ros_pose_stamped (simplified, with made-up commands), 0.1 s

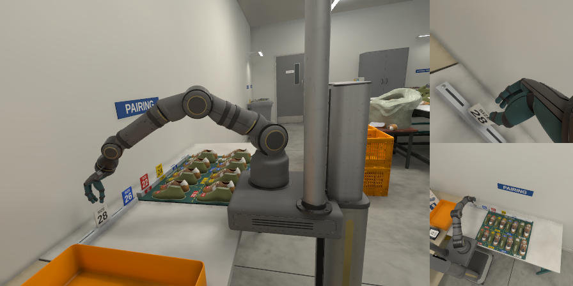R 649 171 117, 0 0 -100, 100 0 0, 19, tips 13 24 105, 18 55 106, 3 55 105. Base. Camera 30 733 464, 27 -93 -24, -96 -26 -9
pose: {position: {x: 0.6487, y: 0.1713, z: 0.1166}, orientation: {x: -0.708, y: -0.706, z: 0.001, w: 0.001}}
gripper: {position: 0.0189}
thumb: {thumb_x: 0.0129, thumb_y: 0.0236, thumb_z: 0.1046}
index: {index_x: 0.0177, index_y: 0.0552, index_z: 0.1056}
middle: {middle_x: 0.0034, middle_y: 0.0550, middle_z: 0.1053}
base: {forward: 0.0000, left: 0.0000, turn_left: 0.000}

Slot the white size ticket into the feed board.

pose: {position: {x: 0.6488, y: 0.1709, z: 0.1150}, orientation: {x: -0.708, y: -0.706, z: 0.001, w: 0.001}}
gripper: {position: 0.0191}
thumb: {thumb_x: 0.0129, thumb_y: 0.0232, thumb_z: 0.1046}
index: {index_x: 0.0177, index_y: 0.0553, index_z: 0.1053}
middle: {middle_x: 0.0034, middle_y: 0.0556, middle_z: 0.1053}
